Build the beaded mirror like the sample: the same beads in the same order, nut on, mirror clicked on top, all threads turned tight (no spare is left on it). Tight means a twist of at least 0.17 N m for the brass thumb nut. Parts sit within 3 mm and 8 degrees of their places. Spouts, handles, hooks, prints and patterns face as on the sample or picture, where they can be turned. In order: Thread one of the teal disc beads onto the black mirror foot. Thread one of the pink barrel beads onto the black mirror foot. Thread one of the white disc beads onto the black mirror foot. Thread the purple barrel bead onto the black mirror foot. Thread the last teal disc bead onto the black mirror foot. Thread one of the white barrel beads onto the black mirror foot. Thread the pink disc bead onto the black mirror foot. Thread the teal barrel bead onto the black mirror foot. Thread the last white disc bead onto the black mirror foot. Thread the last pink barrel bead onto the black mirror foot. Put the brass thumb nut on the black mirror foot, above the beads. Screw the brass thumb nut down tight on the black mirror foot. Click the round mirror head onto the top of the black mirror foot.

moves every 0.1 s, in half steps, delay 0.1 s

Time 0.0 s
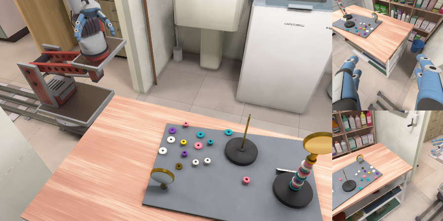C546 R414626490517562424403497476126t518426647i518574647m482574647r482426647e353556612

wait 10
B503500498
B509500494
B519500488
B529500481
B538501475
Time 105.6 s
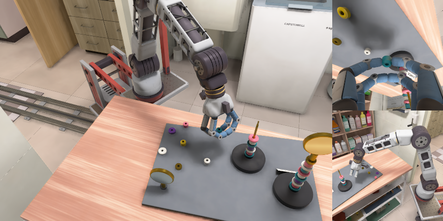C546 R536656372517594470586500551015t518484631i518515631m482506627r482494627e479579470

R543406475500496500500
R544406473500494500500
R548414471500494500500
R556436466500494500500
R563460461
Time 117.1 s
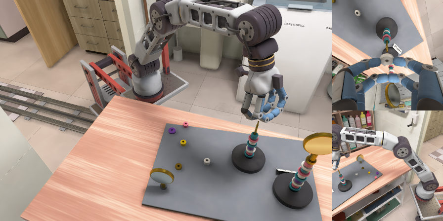C546 R558628359519594473583500556022t518480632i518519631m482506627r482494627e495593451

R501526498
R500534500
R500534500
R500534500
R500536500
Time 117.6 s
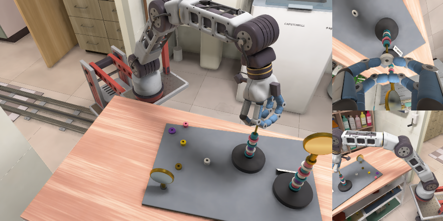C546 R559636359519594473583500556022t518480632i518519631m482506627r482494627e494592453

R500544500
R500552500t500508496i499488494m500497498r500503498
R500548500t500503499i500496499m500499500r500501500
R500534500t500499500i500501500m500501500r500499500
R500518500
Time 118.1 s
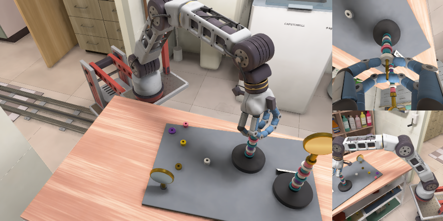C546 R558647359519594473583500556022t518480631i518518632m482507627r482493627e493591454

Rt500498500i500502500m500501500r500499500
Rt500498500i500502500m500501500r500499500
Rt500496500i500504500m500503500r500497500
Rt500494500i500507500m500510501r500490501
Rt500493500i500509499m500516502r500484502
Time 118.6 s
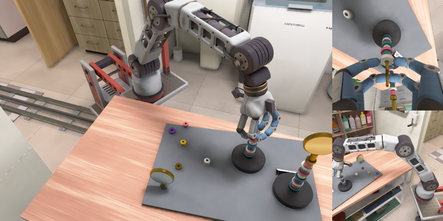C546 R558648359519594473583500556032t518475631i518523631m482511627r482489627e493591454

Rt500495501m500515503r500484503
R499498502t500499500i500503499m500511502
R491496511i500499500
R483496525t501497500m500499501r500501501
R468494546t501500499i500495500
